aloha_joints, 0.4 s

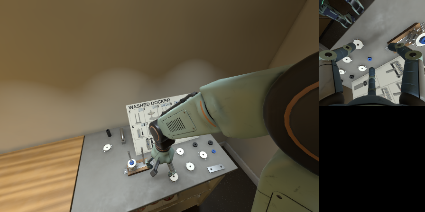R joints -16 2 133 -3 37 -2, 299 91 977, 0 0 -100, 94 35 0, 85, tips 0 -51 146, 44 26 147, -43 25 146. Torso joints 273. Base. Camera 54 184 1534, 74 -24 -63, -30 -95 0
[-0.285, 0.035, 2.326, -0.057, 0.649, -0.031, 0.60, 0.000, -0.051, 0.146, 0.044, 0.026, 0.147, -0.043, 0.025, 0.146, 0.273, 0.000, 0.000, 0.000]

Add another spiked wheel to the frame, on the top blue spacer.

[-0.156, 0.113, 2.478, -0.053, 0.419, -0.092, 0.60, 0.000, -0.051, 0.146, 0.044, 0.025, 0.147, -0.044, 0.025, 0.147, 0.273, 0.000, 0.000, 0.000]
